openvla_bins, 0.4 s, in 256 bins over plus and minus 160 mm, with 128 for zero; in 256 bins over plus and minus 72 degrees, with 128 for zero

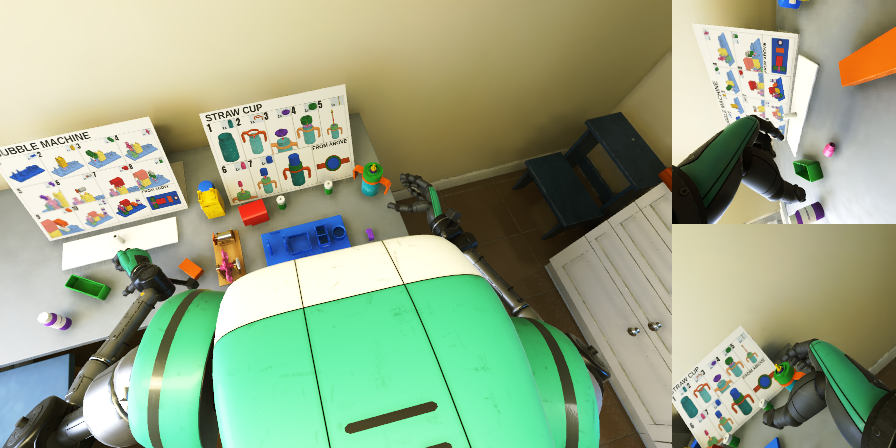R 171 -88 1008, -88 -25 39, 41 -81 41, 81, tips 15 -1 124, 21 95 125, 4 95 125, -13 95 122, -27 93 108. L -557 134 987, -73 45 51, 22 87 -44, 55, tips 15 3 125, 15 -91 126, 7 -43 74, -10 -40 66, -21 -39 59. Base. Camera 1849, 0 -44 -90

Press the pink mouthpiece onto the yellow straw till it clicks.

128 128 128 128 128 128 217 128 128 128 128 128 128 128 128 128 128 128 128 128 128 128 130 139 152 128 128 127 79 128 116 128 128 139 128 128 128 128 128 128 128 128 128 128 128 128 128
